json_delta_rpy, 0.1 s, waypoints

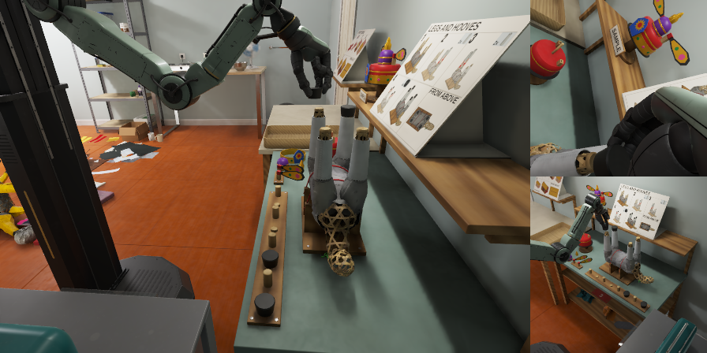R 798 8 403, 23 -25 -94, 71 70 -1, 30, tips 19 31 148, 31 81 150, 8 80 149, -14 51 68. Base. Camera 759 -864 544, -12 89 -43, 99 11 -3

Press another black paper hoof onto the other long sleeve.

{"arm": {"position": {"x": 13.7, "y": 5.0, "z": -0.3}, "rotation": {"roll": 0.0, "pitch": -0.8, "yaw": 0.3}, "grip": 0.14, "thumb": {"thumb_x": 2.9, "thumb_y": 26.3, "thumb_z": -8.2}, "index": {"index_x": -1.9, "index_y": -15.7, "index_z": -4.2}, "middle": {"middle_x": -0.4, "middle_y": -12.5, "middle_z": -4.4}, "ring": {"ring_x": 0.0, "ring_y": -0.8, "ring_z": 0.4}}, "base": {"forward": 0.5, "left": 0.0, "turn_left": 0.0}}
